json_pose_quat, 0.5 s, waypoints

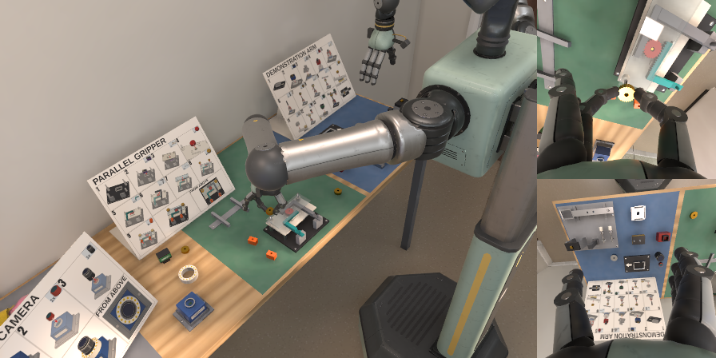R 447 -187 343, 0 0 -100, 0 100 0, 126, tips 0 -75 145, 23 74 147, 0 74 147, -23 74 147. L 459 371 105, -1 0 -100, -95 -30 1, 18, tips 0 19 144, 23 -83 144, 0 -17 146, -23 -78 144. Base. Camera -267 995 1098, 56 -49 -67, -71 -69 -9
{"right": {"position": [0.447, -0.187, 0.343], "rotation": [0.001, 0.000, -1.000, 0.000], "gripper": 0.126, "thumb": [0.000, -0.075, 0.145], "index": [0.023, 0.074, 0.147], "middle": [0.000, 0.074, 0.147], "ring": [-0.023, 0.074, 0.147]}, "left": {"position": [0.459, 0.371, 0.105], "rotation": [0.003, 0.807, -0.591, -0.004], "gripper": 0.018, "thumb": [0.000, 0.019, 0.144], "index": [0.023, -0.083, 0.144], "middle": [0.000, -0.017, 0.146], "ring": [-0.023, -0.078, 0.144]}, "base": [0.000, 0.000, 0.000]}

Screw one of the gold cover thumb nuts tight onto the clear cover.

{"left": {"position": [0.459, 0.372, 0.102], "rotation": [0.001, 0.807, -0.590, -0.003], "gripper": 0.004, "thumb": [0.000, -0.006, 0.131], "index": [0.023, -0.088, 0.140], "middle": [0.000, 0.023, 0.121]}}
